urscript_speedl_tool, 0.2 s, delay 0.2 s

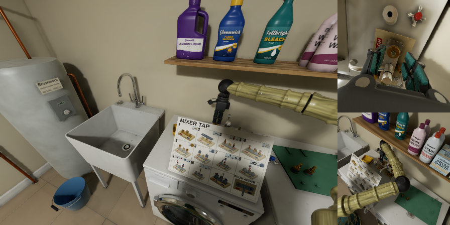R 333 489 650, 0 100 -1, 38 1 92, 53. Base. Camera 1478, 0 56 83, 100 0 0

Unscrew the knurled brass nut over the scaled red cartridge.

speedl(in_tool([-0.012, -0.005, 0.107, -0.05, -0.02, 0.02]), a=5)
rq_move(135)
set_base([0.000, 0.000, 0.00])
